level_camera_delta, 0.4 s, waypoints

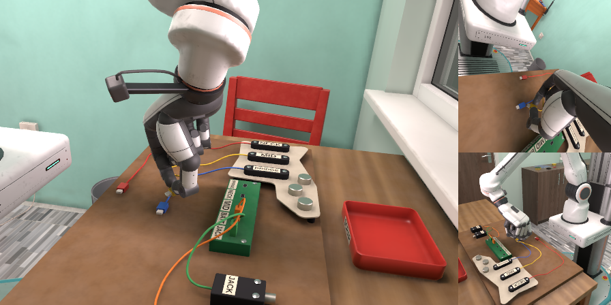R -66 301 531, 13 99 -1, -49 7 87, 0, tips 24 51 155, 26 81 157, 9 64 89, -14 60 80, -31 59 73. Base. Camera 1106, 2 40 92, 100 -6 0

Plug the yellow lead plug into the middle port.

R476501508493469510499t501506498i501495497m500500500r500500500l501500500 B500500500
